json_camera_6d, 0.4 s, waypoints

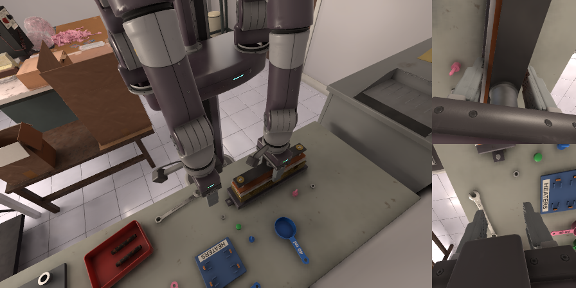R -24 125 514, 8 64 76, 48 65 -60, 55. L 174 82 627, 10 64 76, -48 -64 60, 56. Base. Camera 1436, -9 -65 -76
{"right": {"position": [-0.024, 0.125, 0.514], "rotation": [0.875, -0.414, 0.251, 0.477, 0.646, -0.596], "gripper": 0.055}, "left": {"position": [0.174, 0.082, 0.627], "rotation": [-0.873, 0.424, -0.240, -0.477, -0.640, 0.602], "gripper": 0.056}, "base": [0.000, 0.000, 0.000]}

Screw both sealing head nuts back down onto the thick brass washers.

{"right": {"position": [-0.024, 0.125, 0.514], "rotation": [0.875, -0.413, 0.252, 0.477, 0.646, -0.596], "gripper": 0.055}, "left": {"position": [0.174, 0.085, 0.631], "rotation": [-0.872, 0.426, -0.241, -0.479, -0.639, 0.602], "gripper": 0.045}, "base": [0.000, 0.000, 0.000]}
